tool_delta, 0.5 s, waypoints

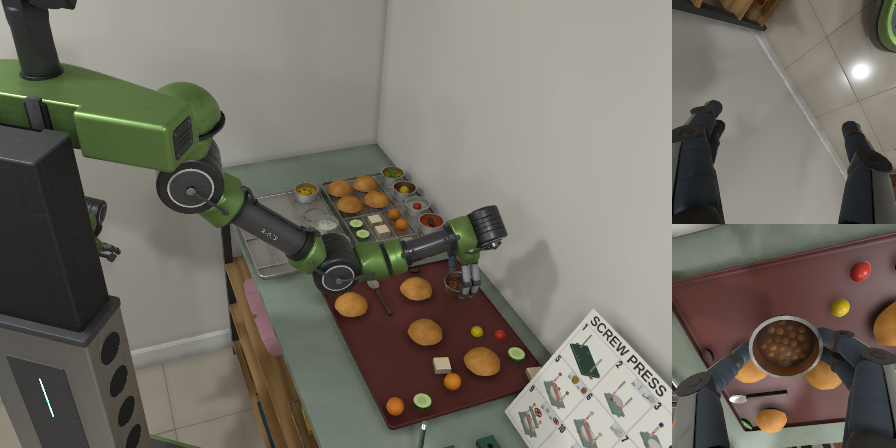R 333 1059 1204, 0 100 0, 25 0 -97, 66, tips 0 -41 145, 12 42 146, -12 42 147. L -658 1268 1459, 3 93 37, -35 36 -87, 126, tips 0 75 145, 12 -74 147, -12 -74 147. Base. Camera 2002, 2 59 80, 100 -3 0

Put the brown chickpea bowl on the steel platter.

R403318479500500469485t500509499i500493499m500492499 L500500500500500500500 B500500500
